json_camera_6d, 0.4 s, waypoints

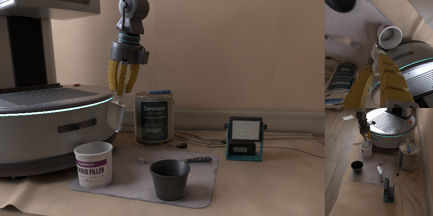R -128 -49 789, -21 92 34, -80 4 -60, 21. Camera 402, -1 -98 -21
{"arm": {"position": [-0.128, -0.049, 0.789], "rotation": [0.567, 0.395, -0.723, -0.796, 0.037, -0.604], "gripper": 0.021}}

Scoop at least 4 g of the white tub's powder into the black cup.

{"arm": {"position": [-0.176, -0.039, 0.781], "rotation": [0.947, 0.223, -0.231, -0.287, 0.269, -0.919], "gripper": 0.002}}
